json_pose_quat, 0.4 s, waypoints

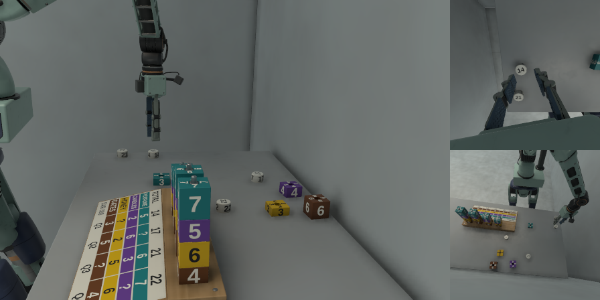R 422 294 887, 0 0 -100, 17 -98 0, 48. Base. Camera 308 -993 1197, 25 93 -27, 97 -25 4
{"arm": {"position": [0.422, 0.294, 0.887], "rotation": [0.000, 0.996, 0.087, -0.001], "gripper": 0.048}, "base": [0.000, 0.000, 0.000]}

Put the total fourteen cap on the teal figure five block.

{"arm": {"position": [0.423, 0.306, 0.885], "rotation": [-0.003, 0.996, 0.090, 0.000]}}
